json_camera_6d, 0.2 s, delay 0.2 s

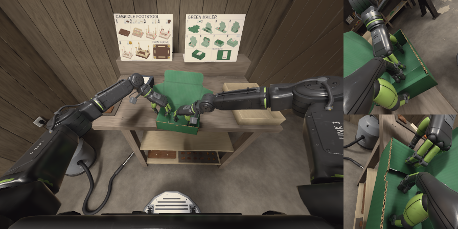R 61 44 669, 1 64 76, -85 -40 34, 57, tips 14 10 124, 24 83 125, 6 82 125, -10 40 66, -21 39 60. L -58 -6 658, 5 65 76, -99 -9 14, 29, tips 15 -25 124, 24 -69 125, 7 -69 124, -10 -41 57, -21 -40 52. Base. Head 0 49. Camera 1409, 0 -66 -75
{"right": {"position": [0.061, 0.044, 0.669], "rotation": [-0.526, 0.652, -0.546, -0.850, -0.399, 0.344], "gripper": 0.057, "thumb": [0.014, 0.010, 0.124], "index": [0.024, 0.083, 0.125], "middle": [0.006, 0.082, 0.125], "ring": [-0.010, 0.040, 0.066], "little": [-0.021, 0.039, 0.060]}, "left": {"position": [-0.058, -0.006, 0.658], "rotation": [-0.158, 0.753, -0.639, -0.986, -0.085, 0.144], "gripper": 0.029, "thumb": [0.015, -0.025, 0.124], "index": [0.024, -0.069, 0.125], "middle": [0.007, -0.069, 0.124], "ring": [-0.010, -0.041, 0.057], "little": [-0.021, -0.040, 0.052]}, "base": [0.000, 0.000, 0.000], "head": [-0.002, 0.851]}

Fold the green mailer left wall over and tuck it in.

{"right": {"position": [0.063, 0.052, 0.677], "rotation": [-0.527, 0.650, -0.548, -0.850, -0.399, 0.344], "gripper": 0.054, "thumb": [0.017, 0.016, 0.125], "index": [0.025, 0.087, 0.126], "middle": [0.006, 0.082, 0.125], "ring": [-0.010, 0.040, 0.066], "little": [-0.021, 0.039, 0.059]}, "left": {"position": [-0.057, -0.006, 0.660], "rotation": [-0.160, 0.750, -0.642, -0.986, -0.086, 0.146], "gripper": 0.033, "thumb": [0.015, -0.024, 0.124], "index": [0.024, -0.071, 0.125], "middle": [0.006, -0.071, 0.125], "ring": [-0.010, -0.041, 0.061], "little": [-0.021, -0.040, 0.055]}, "base": [0.000, 0.000, 0.001], "head": [0.000, 0.848]}
